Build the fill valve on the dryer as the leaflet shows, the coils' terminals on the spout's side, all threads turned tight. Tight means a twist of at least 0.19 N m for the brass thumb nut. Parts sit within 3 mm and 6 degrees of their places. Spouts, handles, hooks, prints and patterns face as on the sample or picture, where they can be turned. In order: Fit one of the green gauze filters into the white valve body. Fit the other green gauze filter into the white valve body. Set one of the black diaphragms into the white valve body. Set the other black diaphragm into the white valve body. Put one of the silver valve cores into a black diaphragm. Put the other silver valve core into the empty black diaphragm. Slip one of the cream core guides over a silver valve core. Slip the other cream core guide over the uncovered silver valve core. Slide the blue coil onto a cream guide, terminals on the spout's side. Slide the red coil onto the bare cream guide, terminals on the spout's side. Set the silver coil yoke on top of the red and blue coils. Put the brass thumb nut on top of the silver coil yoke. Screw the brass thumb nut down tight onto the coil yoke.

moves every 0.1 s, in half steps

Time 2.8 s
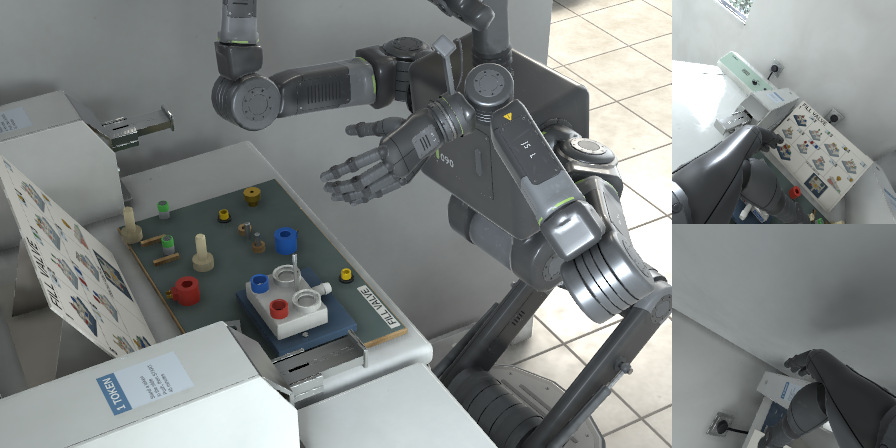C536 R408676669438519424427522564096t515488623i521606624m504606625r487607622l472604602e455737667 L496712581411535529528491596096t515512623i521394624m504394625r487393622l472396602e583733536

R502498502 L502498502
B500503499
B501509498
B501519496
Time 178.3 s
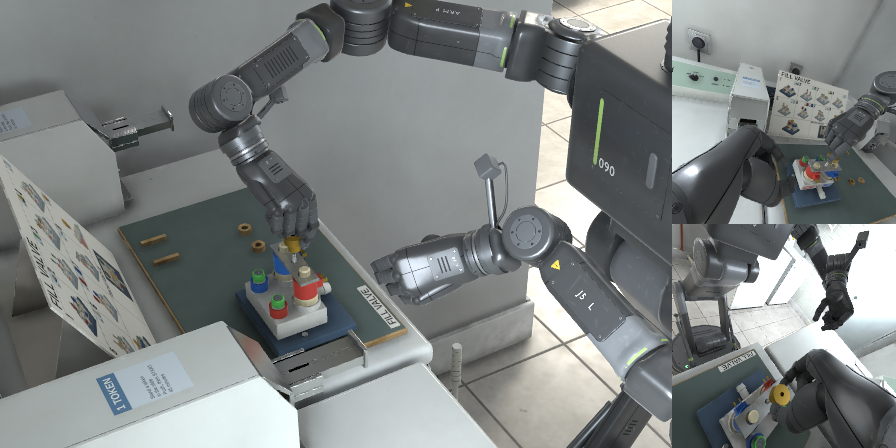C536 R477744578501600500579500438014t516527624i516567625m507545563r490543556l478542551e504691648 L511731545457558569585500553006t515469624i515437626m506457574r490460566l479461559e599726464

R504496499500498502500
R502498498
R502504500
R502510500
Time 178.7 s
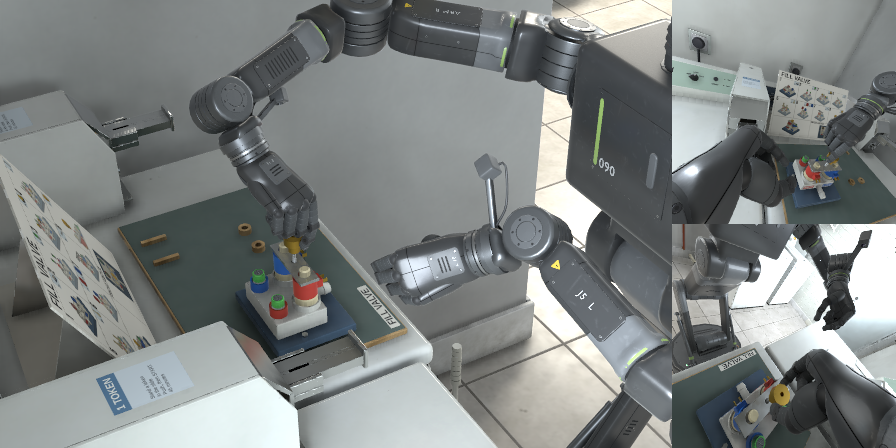C536 R477745578500600500579500439014t516527624i516566625m507545563r490543556l478542551e504691648 L512731545457558569585500553006t515469624i515437626m506457574r490460566l479461559e599726464

R502514500
R502514500
R502516500
R502516500
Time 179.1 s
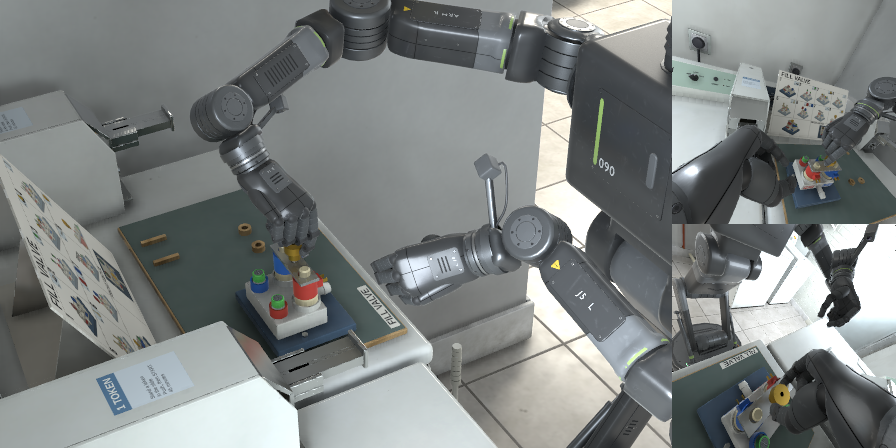C536 R477749578500600500579500439014t516527624i516566625m507545563r490543556l478542551e504693648 L511731545457558569585500553006t515469624i515437626m506457574r490460566l479461559e599726464

hold
hold
hold
R502500500500542500500e510490539
R502500500500584500500
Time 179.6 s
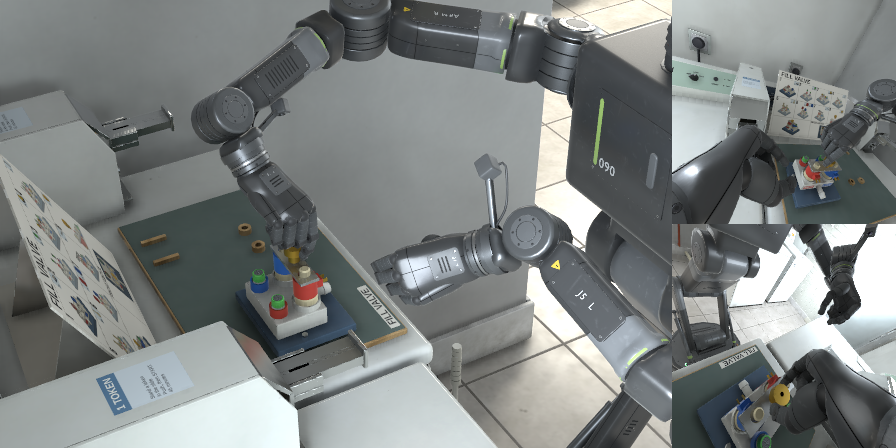C536 R477749578500600501573500432014t516527624i516566625m507545563r490543556l478542551e505693650 L511731545457558570585500553006t515469624i515437626m506457574r490460566l479461559e599726464

R503500503500604502500
R503500503500604502500e532474579
R502500500498598500500
R502500500498590500500
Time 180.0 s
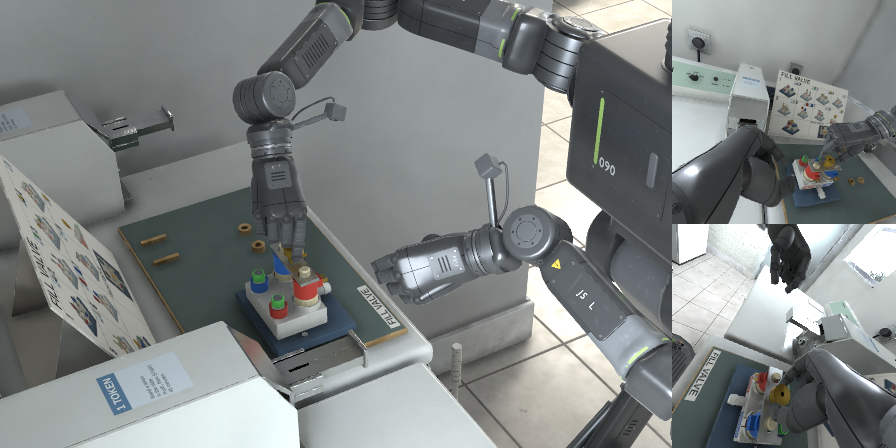C536 R477749578500600501511501401014t516527624i516566625m507545563r490543556l478542551e511688666 L512731545457558569585500553006t515469624i515437626m506457574r490460566l479461559e599726464

R502500500500582500500e523452524
R504500501500572500500
R504500501500568500500
R504500501500566500500e508470493
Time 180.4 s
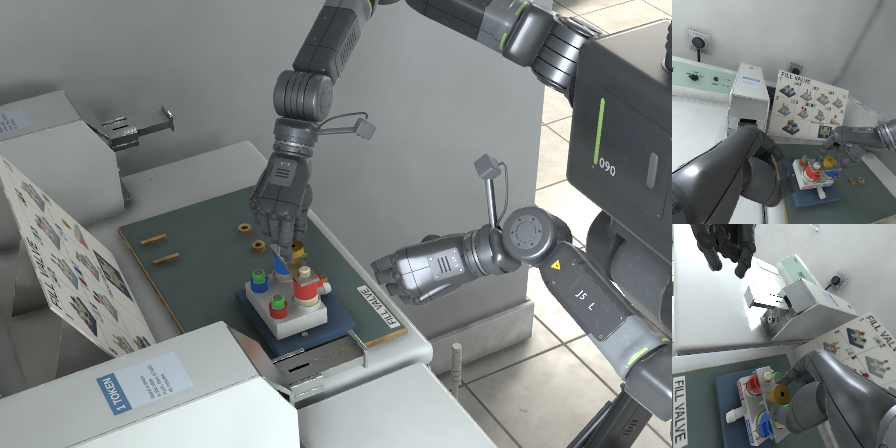C536 R477749578500600500459500409013t516527624i516566625m507545563r490543556l478542551e515678669 L511731545457558569585500553006t515469624i515437626m506457574r490460566l479461559e599726464

R504500499500566500500e498500498
R504500501500570500500e489524493
R502500500502576500500e483528486
R502500500502590500500
